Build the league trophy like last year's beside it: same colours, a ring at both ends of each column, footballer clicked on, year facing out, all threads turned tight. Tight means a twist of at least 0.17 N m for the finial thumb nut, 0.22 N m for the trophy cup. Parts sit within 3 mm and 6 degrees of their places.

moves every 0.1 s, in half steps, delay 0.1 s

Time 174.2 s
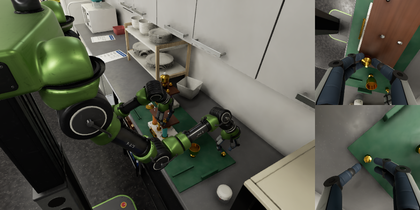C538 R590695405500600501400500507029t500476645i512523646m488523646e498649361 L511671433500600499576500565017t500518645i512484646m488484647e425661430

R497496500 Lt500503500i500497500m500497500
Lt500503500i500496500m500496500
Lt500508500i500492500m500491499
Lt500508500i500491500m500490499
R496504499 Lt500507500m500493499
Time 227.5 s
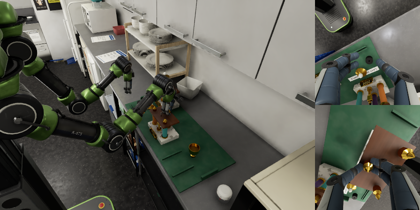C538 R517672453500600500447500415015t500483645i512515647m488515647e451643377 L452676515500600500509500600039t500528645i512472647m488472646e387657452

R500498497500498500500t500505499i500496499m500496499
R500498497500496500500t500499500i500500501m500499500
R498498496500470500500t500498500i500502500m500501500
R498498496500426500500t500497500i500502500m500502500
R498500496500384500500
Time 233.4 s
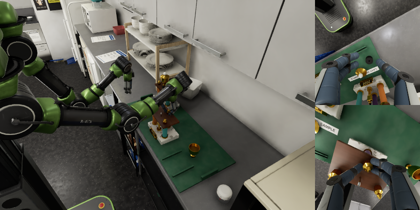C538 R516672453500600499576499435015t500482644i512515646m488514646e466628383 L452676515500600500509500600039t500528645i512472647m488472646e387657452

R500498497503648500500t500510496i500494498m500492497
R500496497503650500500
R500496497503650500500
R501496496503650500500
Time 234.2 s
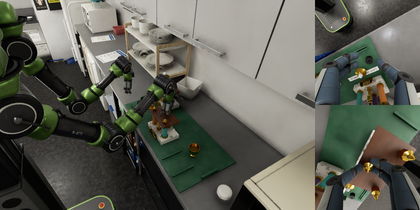C538 R517672453500600500448500415015t500482644i512515646m488514646e451643377 L452676515500600500509500600039t500528645i512472647m488472646e387657452

hold
Rt500507498m500494498
R501496496500500500500t500506498m500495498
R501496496500498500500t500502500i500499500m500498500
R501496496500488500500t500499500i500501500m500501500
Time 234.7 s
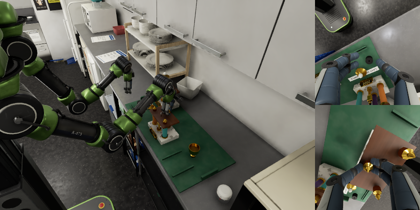C538 R517672453500600500447500415016t500482644i512516646m488515647e451643377 L452676515500600500509500600039t500528645i512472647m488472646e387657452

R498498496500448500500t500499500
R498498496499404502500
R498498496499370502500
R497498498500354500500
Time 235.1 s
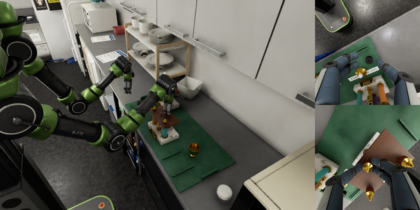C538 R517672453500600499498499400019t500480645i512517646m488516647e455640377 L452676515500600500509500600039t500528645i512472647m488472646e387657452

R497498498502350501500
R497498498502350501500t500501499
R497496498502350501500
R495496497503358502500
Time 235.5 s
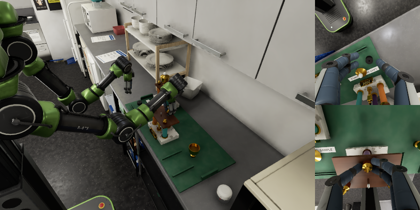C538 R517672453501600499567498426019t500480644i512517646m488516647e464630382 L452676515500600500509500600039t500528645i512472647m488472646e387657452

R495496497502398504500t500502499
R495496497500444503500
hold
hold
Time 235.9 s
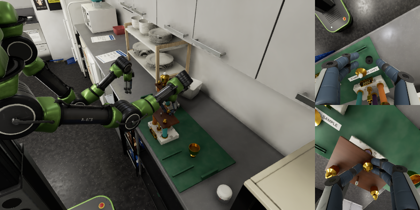C538 R516672453500600500593500463019t500481644i512517646m488516647e469622387 L453676515500600500509500600039t500528645i512472647m488472646e387657452

hold
Rt500501500
Rt500501502i500501501
R498498499500504500500i500501500
Rt500500501i500497499m500497499
Rt500504498i500494498m500494498
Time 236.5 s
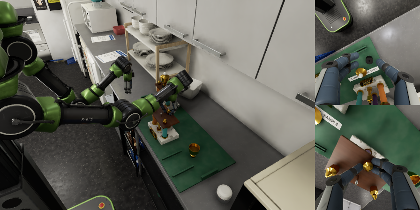C538 R516672453500600500592500462019t500481645i512518646m488516647e469621387 L452676515500600500509500600039t500528645i512472647m488472646e387657452

R500498497501528498500t500502498i500496499m500495499
R500498497501572498500t500503498m500495498
R498498499501614498500t500504498i500497499m500495498
R498498499503638500500t500505498
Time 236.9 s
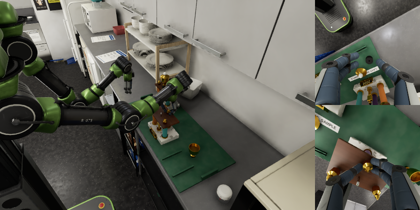C538 R516672453501600499576499435017t500481644i512515646m488514646e466628384 L452676515500600500509500600039t500528645i512472647m488472646e387657452

R498496499503648500500t500507498i500496499m500495499
R500496497503650500500m500494499
R500496497503650500500t500507498i500496499m500494498
R500498497503650500500t500509497i500495499m500493498
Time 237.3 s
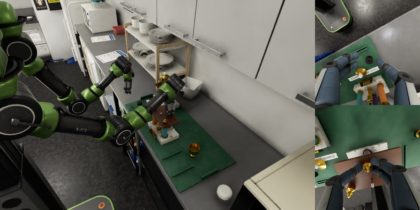C538 R516672453500600499500499400016t500481644i512515646m488514646e456639378 L452676515500600500509500600039t500528645i512472647m488472646e387657452

R501496498503624500500t500510496i500495498m500492497
R501496498504578498500
Rt500509497
Rt500506498i500496499m500494498
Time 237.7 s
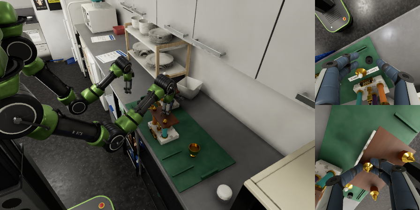C538 R517672453500600500449500414015t500482644i512515646m488514646e451643377 L452676515500600500509500600039t500528645i512472647m488472646e387657452

R500496497500502500500t500507498i500495499m500493498
Rt500509497i500494498m500492497
Rt500507498i500495499m500493498
R500496497500498500500t500502499i500498499m500498499
R500496497500488500500t500499500i500501500m500501500
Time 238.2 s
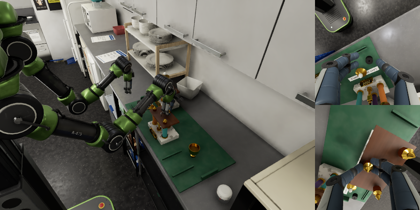C538 R517672453500600500447500415015t500482644i512515646m488515647e451643377 L452676515500600500509500600039t500528645i512472647m488472646e387657452

R498498496500448500500t500498500i500501500m500501500
R498498496499402502500
R498498496500368500500
R497498498500354500500
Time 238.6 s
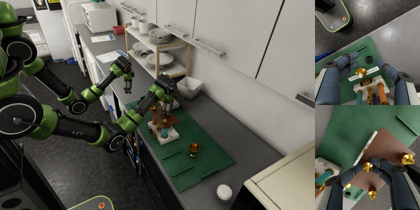C538 R517672453500600499478499403019t500480644i512517646m488516647e455640377 L452676515500600500509500600039t500528645i512472647m488472646e387657452

R497498498502350501500
R497498498502350501500t500501500
R497496498502350501500
R497496498502358501500t500502500
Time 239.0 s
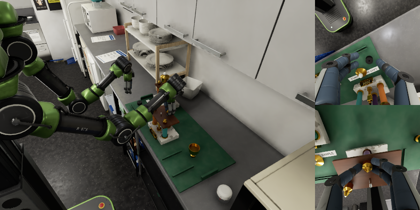C538 R517672453501600499559499419020t500480645i512517646m488516647e464630382 L453676515500600500509500600039t500528645i512472647m488472646e387657452

R494496498500398503500t500502499
R495496497500444503500t500502499
hold
hold
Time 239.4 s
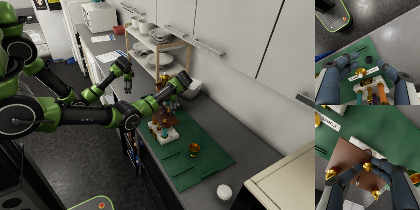C538 R516672453500600500593500462018t500481644i512517646m488516647e468622387 L453676515500600500509500600039t500528645i512472647m488472646e387657452

hold
hold
R498498499500502500500t500500501i500498500m500497499
R498498499500504500500t500502500i500496499m500495498
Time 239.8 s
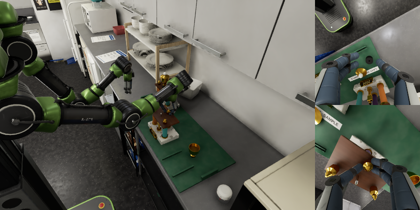C538 R516672453500600500593500463018t500481644i512517647m488516647e469622387 L452676515500600500509500600039t500528645i512472647m488472646e387657452

Rm500494498
R497498498500510500500t500504499i500495498m500494498
R498498499500550500500t500505498i500495498m500494498
R498498499501594498500
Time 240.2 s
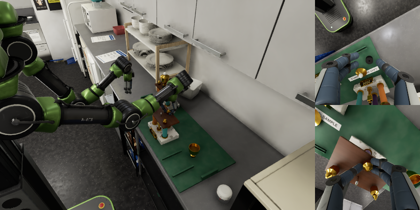C538 R516672453500600500589500455016t500482644i512515646m488515646e468623386 L453676515500600500509500600039t500528645i512472647m488472646e387657452

R498498499501630498500t500506498i500495499m500493498
R498498499503644500500
R498498499503650500500
R500498497503650500500
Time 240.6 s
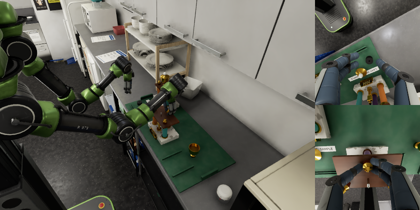C538 R516672453500600499532499405015t500482644i512515646m488514646e460636379 L452676515500600500509500600039t500528645i512472647m488472646e387657452

R500498497503650500500t500507498i500494498m500493498
R501496498503642500500t500509497m500492497
R500496500503602500500i500494498
Rt500508497i500495498m500493497
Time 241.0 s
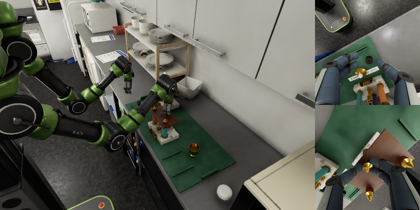C538 R517672453500600499455499411015t500482644i512514646m488514646e452642377 L452676515500600500509500600039t500528645i512472647m488472646e387657452

R501496498501520498500t500505498i500496498m500494498
Rt500506498i500495498
R500496497
Rt500507498i500494498m500492497
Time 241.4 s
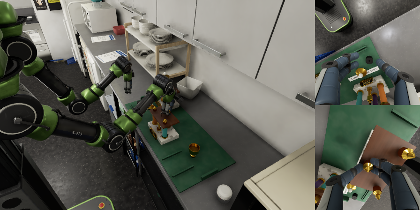C538 R517672453500600500447500415015t500482644i512515646m488514647e451643377 L452676515500600500509500600039t500528645i512472647m488472646e387657452

R500496497500498500500t500503499i500497499m500496499
R500496497500496500500t500499500i500499500m500499500
R500498497500470500500t500498500i500502500m500501500
R498498496500424500500m500501500
R498498496500382500500
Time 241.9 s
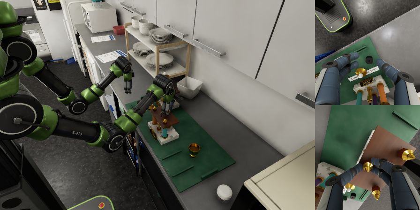C538 R516672453500600499460500408019t500480644i512517647m488515647e452642377 L452676515500600500509500600039t500528645i512472647m488472646e387657452

R498498496500358500500
R497498498502352501500
R497498498502350501500
R497496498502350501500t500501500
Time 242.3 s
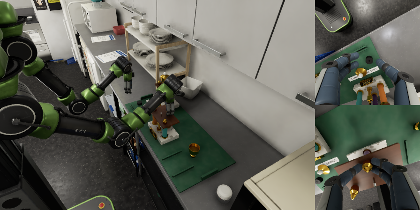C538 R516672453501600499550499413020t500480644i512517646m488516647e461635380 L453676515500600500509500600039t500528645i512472647m488472646e387657452

R497496498500350503500
R496496499500376503500
R494496498502422504500t500502499
R495496497
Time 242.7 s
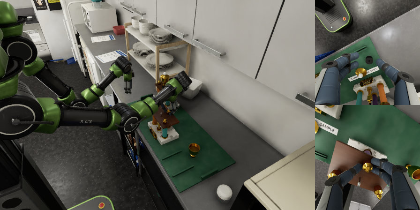C538 R516672453500600500592500461019t500481644i512517646m488516647e468623387 L453676515500600500509500600039t500528645i512472647m488472646e387657452

R498496496502488501500
Ri500499500
Rm500499499
hold
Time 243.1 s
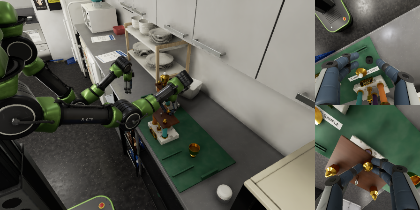C538 R516672453500600500593500463019t500481644i512517647m488516647e469621387 L452676515500600500509500600039t500528645i512472647m488472646e387657452

Rt500496502i500496500m500498499
R497498498500504500500t500499501i500498499m500497499
Rt500503499i500495498m500494498
R497498498498504499500t500509497i500493497m500491497
R497498498498510499500t500509497i500492497m500490497
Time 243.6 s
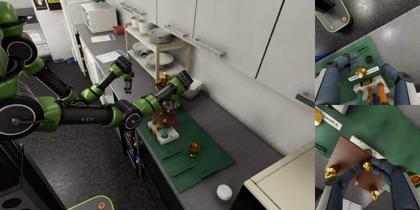C538 R516672453500600500592500462017t500481644i512516646m488515646e469622387 L453676515500600500509500600039t500528645i512472647m488472646e387657452

R498498499498550499500i500492497
R498498499501594498500t500508498
R498498499501630498500m500491497
R498498499503644500500i500493498
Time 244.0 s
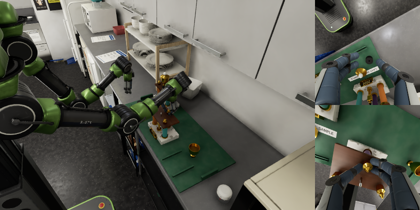C538 R516672453501600499560498420015t500482644i512514646m488514646e465630383 L452676515500600500509500600039t500528645i512472647m488472646e387657452

R498498499503648500500t500508497
R498498499503650500500
R498498499503650500500
R501498498503642500500
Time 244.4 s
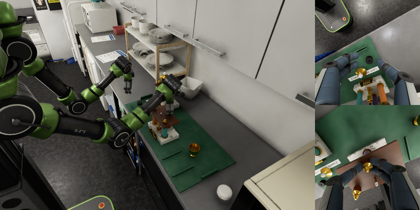C538 R516672453500600499490499401015t500482644i512514646m488514646e455640377 L452676515500600500509500600039t500528645i512472647m488472646e387657452

R500496500504602498500
hold
hold
hold
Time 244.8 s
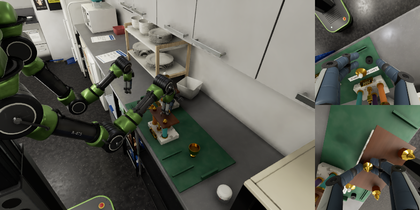C538 R517672453500600500448500415015t500482644i512514646m488514646e451643377 L452676515500600500509500600039t500528645i512472647m488472646e387657452

hold
R500498497500500500500
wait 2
R500496497500496500500t500504499i500496499m500495498
R500496497500486500500t500501500i500500501m500499500
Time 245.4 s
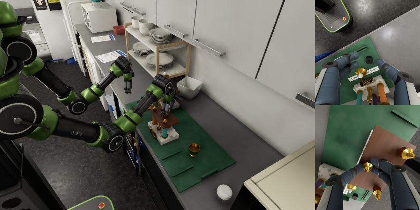C538 R517672453500600500447500415015t500482644i512515646m488514647e451643377 L452676515500600500509500600039t500528645i512472647m488472646e387657452

R500498497499448502500t500499500i500501500m500501500
R498498499499402502500m500501500
R497498498499370502500i500500499
R497498498500354500500
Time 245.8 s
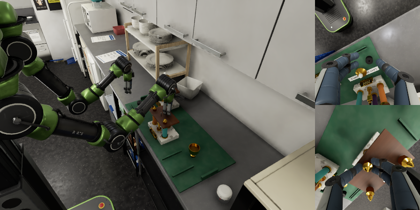C538 R516672453500600498498498400019t500480644i512516646m488516647e455640377 L452676515500600500509500600039t500528645i512472647m488472646e387657452

R497498498502350501500
R497498498502348501500
R497496498503350502500
R497496498502358504500
